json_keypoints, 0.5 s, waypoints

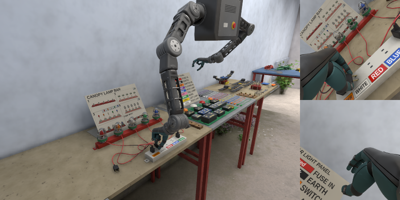R 318 -270 325, 57 10 -82, 80 15 58, 42, tips 15 18 124, 24 75 126, 6 75 125, -10 40 66. L -61 601 48, 13 15 -98, -99 12 -11, 9, tips 8 -29 124, 15 -62 125, 7 -45 62, -10 -43 56. Base. Camera -654 1177 588, 71 -63 -32, -67 -74 -2
{"right": {"points": [250.0, -282.1, 423.3, 293.1, -274.4, 307.3, 343.0, -265.3, 343.1], "thumb": [15.1, 18.0, 124.5], "index": [23.5, 75.1, 125.8], "middle": [6.4, 75.1, 124.8], "ring": [-9.8, 40.1, 65.9]}, "left": {"points": [-77.0, 582.9, 165.3, -75.7, 602.9, 46.1, -47.2, 599.6, 49.4], "thumb": [7.6, -29.5, 123.7], "index": [15.3, -61.8, 125.4], "middle": [6.6, -45.0, 62.2], "ring": [-9.9, -43.4, 55.6]}, "base": [0.0, 0.0, 0.000]}

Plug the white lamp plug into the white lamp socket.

{"right": {"points": [250.0, -284.4, 424.2, 293.3, -277.0, 308.4, 342.8, -267.8, 343.8], "thumb": [14.9, 17.7, 124.5], "ring": [-9.9, 40.3, 65.7]}, "left": {"points": [-76.5, 575.0, 158.1, -71.1, 593.5, 39.2, -51.3, 591.2, 41.4], "thumb": [17.7, -57.5, 114.7], "index": [20.0, -36.1, 114.8], "middle": [6.5, -45.0, 62.2]}, "base": [0.0, -0.1, 0.000]}
